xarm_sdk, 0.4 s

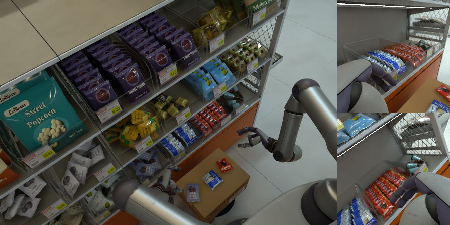R 475 -211 188, 55 72 -43, 75 -65 -13, 66, tips 16 10 137, 26 93 138, 6 93 138, -11 31 88. L 481 156 140, -15 -55 -82, -93 37 -8, 89, tips 17 1 137, 27 -104 138, 6 -104 138, -11 -31 88. Camera 26 344 1327, 56 -24 -79, -51 -85 -10
right.set_servo_cartesian([475.0, -210.9, 187.7, -163.3, -63.2, 34.0])
right.set_gripper_position(534)
right.move_thumb(16.3, 10.1, 137.3)
right.move_index(26.3, 92.7, 138.1)
right.move_middle(5.5, 93.2, 137.6)
right.move_ring(-10.9, 30.6, 88.2)
left.set_servo_cartesian([481.2, 156.5, 140.1, -174.2, -34.3, -115.1])
left.set_gripper_position(715)
left.move_thumb(16.7, 1.2, 137.0)
left.move_index(27.4, -104.2, 137.9)
left.move_middle(5.5, -104.1, 137.8)
left.move_ring(-10.9, -30.8, 88.0)

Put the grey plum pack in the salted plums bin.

right.set_servo_cartesian([461.9, -220.6, 113.6, -178.2, -60.5, 63.0])
right.set_gripper_position(537)
right.move_thumb(16.5, 9.8, 137.3)
right.move_index(26.4, 92.9, 138.1)
right.move_middle(5.5, 93.1, 138.0)
right.move_ring(-10.9, 30.8, 88.2)
left.set_servo_cartesian([485.4, 151.0, 91.9, -174.7, -40.6, -122.8])
left.set_gripper_position(716)
left.move_thumb(16.9, 1.8, 137.2)
left.move_index(27.3, -103.9, 137.5)
left.move_middle(5.5, -104.3, 137.8)
